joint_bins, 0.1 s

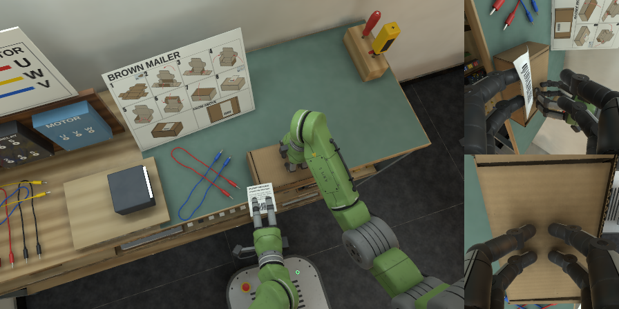R joints -13 -4 58 56 125 142 -42, 515 -97 88, 0 0 -100, -100 -1 0, 12, tips 18 -13 145, 18 15 146, -18 15 146, -18 -13 146. L joints -54 -55 35 126 118 72 34, 379 43 163, 85 -16 -49, 50 0 87, 42, tips 18 28 147, 18 -30 147, -18 -28 147, -18 28 146. Torso joints 772. Base. Camera 259 161 1092, 30 -8 -95, -26 -97 0

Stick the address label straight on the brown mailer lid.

127 123 136 128 123 135 123 31 129 127 129 128 128 128 128 128 128 128 128 129 128 128 128 128 128 128 128 82 128 128 128 128 128 128 128 128 128 128 128 128 128 128 128 128
